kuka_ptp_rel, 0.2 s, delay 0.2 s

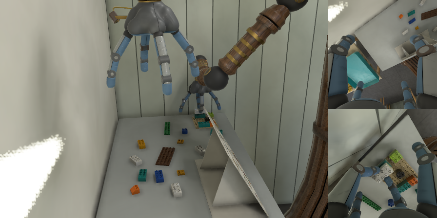R joints 9 42 94 96 138 92 -4, 284 -734 63, 0 1 -100, 21 98 1, 25, tips 0 -23 178, 116 0 177, 0 21 178, -115 0 177. L joints 32 98 -83 82 97 -98 141, 773 150 551, 0 0 -100, 0 -100 0, 195, tips 0 110 179, 110 0 179, 0 -110 179, -110 0 179. Torso joints 485. Camera 964 912 769, -25 -90 -37, -96 28 -5

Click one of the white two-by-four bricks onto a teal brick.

R: PTP_REL {A1 0.12, A2 0.01, A3 -0.05, A4 -0.18, A5 -0.01, A6 -0.09, A7 0.04}
R: GRIP(10.1)
